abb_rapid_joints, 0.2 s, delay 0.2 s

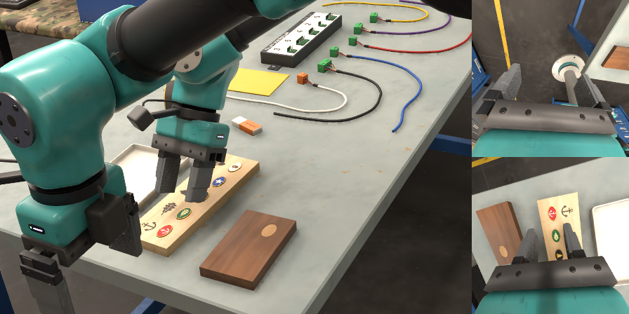R joints -23 65 63 12 47 108, 742 120 886, 3 50 -86, 100 -5 0, 44. L joints 6 30 92 -24 58 6, 630 419 1004, 0 0 -100, 0 -100 0, 94. Camera 198 801 1452, 47 -72 -52, -86 -50 -9
T_ROB_R: MoveAbsJ [-23.4,64.8,62.8,11.9,47.5,108.5], vmax, fine, tool0;
T_ROB_R: g_MoveTo 43.6;
T_ROB_L: MoveAbsJ [6.4,30.2,92.2,-23.8,57.6,6.4], vmax, fine, tool0;
T_ROB_L: g_MoveTo 94.0;

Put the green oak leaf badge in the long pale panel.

T_ROB_R: MoveAbsJ [-25.2,53.4,75.4,12.0,45.9,109.5], vmax, fine, tool0;
T_ROB_R: g_MoveTo 93.6;
